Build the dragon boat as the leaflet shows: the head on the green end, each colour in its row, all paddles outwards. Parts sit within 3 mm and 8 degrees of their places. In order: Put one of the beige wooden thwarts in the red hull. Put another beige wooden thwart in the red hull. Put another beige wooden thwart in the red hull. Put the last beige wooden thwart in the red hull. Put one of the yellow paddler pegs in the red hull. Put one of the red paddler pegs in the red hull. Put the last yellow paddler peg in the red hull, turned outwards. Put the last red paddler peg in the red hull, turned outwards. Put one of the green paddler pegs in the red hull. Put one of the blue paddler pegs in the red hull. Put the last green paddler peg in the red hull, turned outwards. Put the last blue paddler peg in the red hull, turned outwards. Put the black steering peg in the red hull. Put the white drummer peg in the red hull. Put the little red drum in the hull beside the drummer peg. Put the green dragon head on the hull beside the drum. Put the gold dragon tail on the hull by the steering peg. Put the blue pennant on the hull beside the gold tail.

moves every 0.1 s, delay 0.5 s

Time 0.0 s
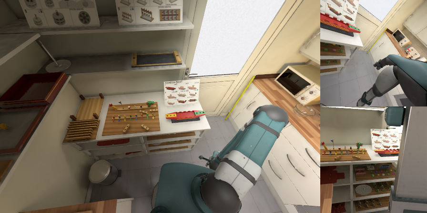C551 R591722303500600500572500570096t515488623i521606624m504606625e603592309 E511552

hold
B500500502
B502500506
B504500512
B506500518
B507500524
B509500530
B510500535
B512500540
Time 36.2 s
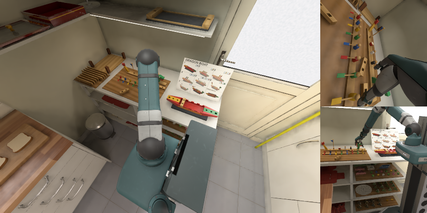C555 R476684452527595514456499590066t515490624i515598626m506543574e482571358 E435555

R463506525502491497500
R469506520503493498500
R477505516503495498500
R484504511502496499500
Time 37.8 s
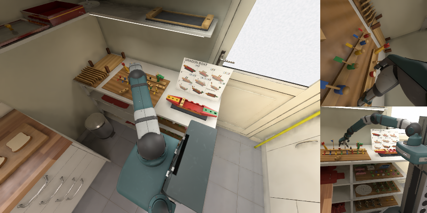C555 R443688476531591529432500573066t515490624i515598626m506543574e469600365 E435555

B482500500
hold
hold
hold
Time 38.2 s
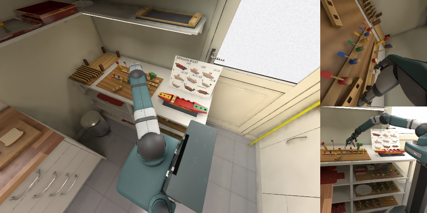C555 R442688477531591529432500573066t515490624i515598626m506543574e467600366 E435555

hold
hold
hold
hold
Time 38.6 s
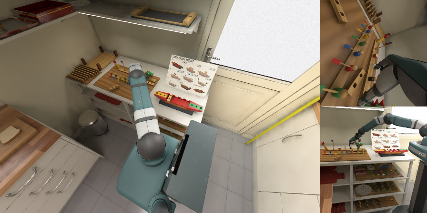C555 R442688477531591529432500573066t515490624i515598626m506543574e468600365 E435555

hold
R500506499t500497499i500508498
R499514499500499499500
R499523499
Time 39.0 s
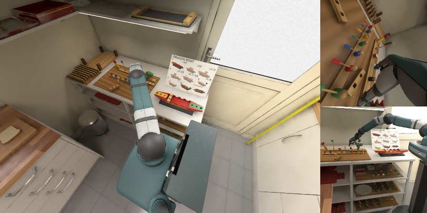C555 R442688477531591529432500573066t515490624i515598626m506543574e467600366 E435555

R500528500
R502526502
R504520503
R504513503
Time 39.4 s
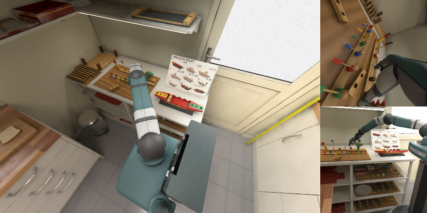C555 R442691476531590529431500572070t515488623i515602625m506543574e467602366 E435555

R503508503501500500500
R502504502
R501501500500500500500
hold
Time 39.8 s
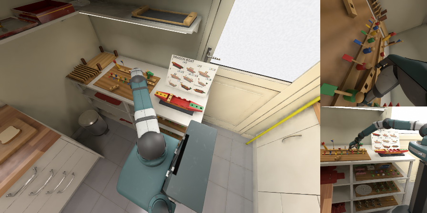C555 R443702477532590529431501572071t515488623i515604624m506543574e467612367 E435555

R500500500
hold
hold
hold
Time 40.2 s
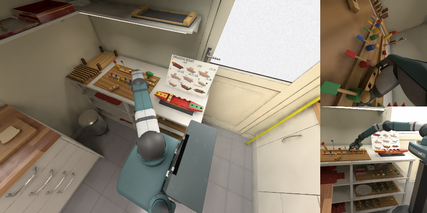C555 R444704478532590529431500573072t515487623i515604624m506543574e468615367 E435555

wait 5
R501500499
R502500498
R502499499
hold
hold
R500500500
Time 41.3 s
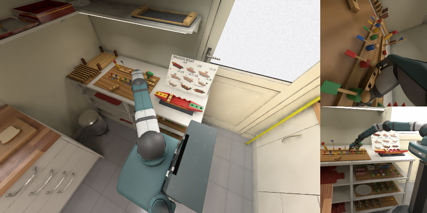C555 R444704478532590529431500573072t515487623i515604624m506543574e468615367 E435555

hold
hold
Rt501507501i500495501
Rt501510501i500494501
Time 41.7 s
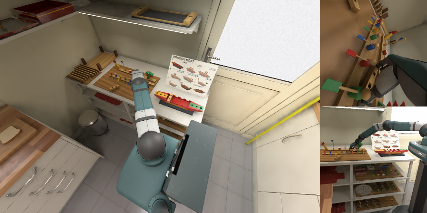C555 R444704477532590529431501573072t515487623i515604624m506543574e468614367 E435555

Rt500509501i500499500
Rt500508502i500497501
Rt499510503i500493502m500500498
Rt500512502i500490502m500500497
Rt500514502i500490502m500500497
Rt501514502i501489502m500500497
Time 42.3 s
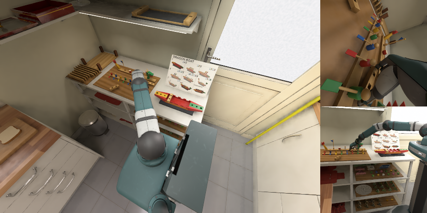C555 R444704477532590530431500573065t515492623i515600625m506543574e468614367 E435555

Rt500514502i500487502m500500497
Rt500515502i500486503m500500497
Rt500516502i500485502m500500497
Rt501517502i501484503m500500497
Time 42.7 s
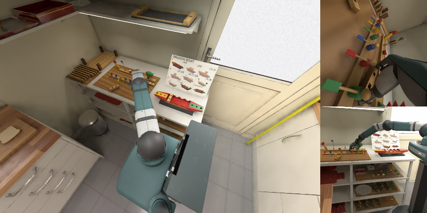C555 R444704477532590529431501573062t515494624i515599626m506544571e468614367 E435555

R500495500t501519502i501482503m500500497
R500489500
R501482499m500501498
R504477497
R512470492499502500500
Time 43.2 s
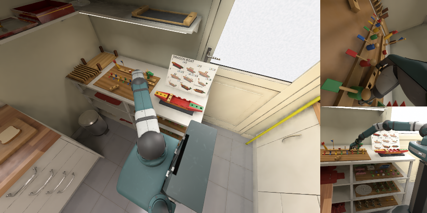C555 R444704477532590529431501573062t515494624i515599626m506544567e468614367 E435555

R522465486499503500500
R530464480499505501500
R534469476499506501500
R539476475499507501500
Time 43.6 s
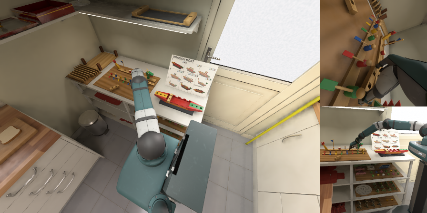C555 R444698477532590530431500573062t515495624i516599626m506544564e468606367 E435555

R542483474498507501500
R544490472498508501500
R545495471498508501500
R546498471498509501500
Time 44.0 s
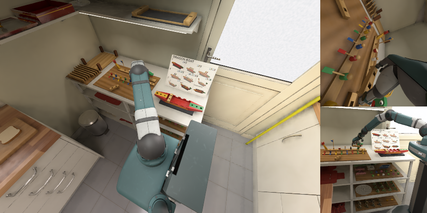C555 R454684470532590528435500576063t515495624i516599626m506545563e473584363 E435555

R546500471499509501500
R546500471499509501500
R546500471498509501500
R546500471498510501500
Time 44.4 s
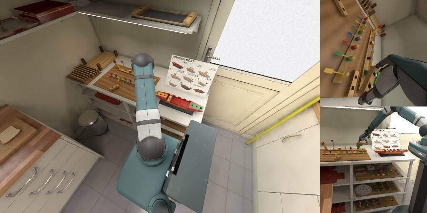C555 R472677458533591523444500583063t515495624i516599626m506545563e481569357 E435555

R546500471499510501500
R546500471499510501500
R546500471499511501500
R546500472499511501500
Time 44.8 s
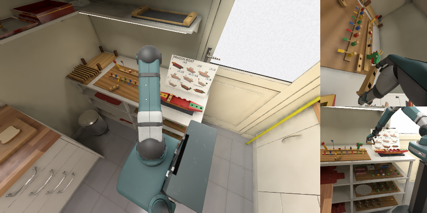C555 R491677445534592517455500590063t515495624i516599626m506545563e489561352 E435555

R547500471499511501500
R547500471500512501500
R546500471500512501500
R546500471499512501500
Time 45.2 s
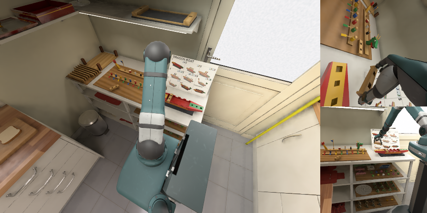C555 R510677432535593511469500595063t515495624i516599626m506545563e497556346 E435555

R546500470499512501500
R546500470500513501500
R546500470500513501500
R547502470499513501500
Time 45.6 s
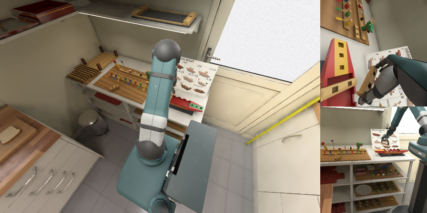C555 R529677419534594505486500599063t515495624i516599626m506545563e506553341 E435555

R546505470499513501500
R544508471500512501500
R541509473500511501500
R536509477500510501500
